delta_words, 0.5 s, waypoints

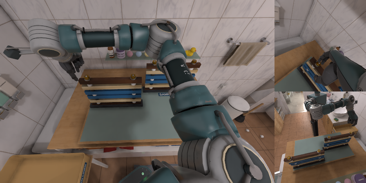R -284 313 370, 0 100 1, -36 -1 93, 45, tips 15 17 124, 24 77 125, 6 77 125, -10 40 66, -22 39 60. Base. Head -32 50. Camera 1528, 0 76 65, 100 0 0

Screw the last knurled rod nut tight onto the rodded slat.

R left 1 near 1 ccw 1 open 1t499499500i500500500m500500500r500500500l501500500 B500500500
